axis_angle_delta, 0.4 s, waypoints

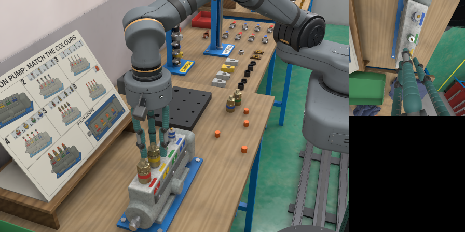R 486 303 942, 0 0 -100, -59 -81 0, 37. Base. Camera 182 950 1512, 30 -78 -56, -94 -34 -3

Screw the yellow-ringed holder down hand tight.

position: 0.0 -0.1 0.0; rotation: 0.00 0.00 1.00 51.4
base: 0.0 0.0 0.0
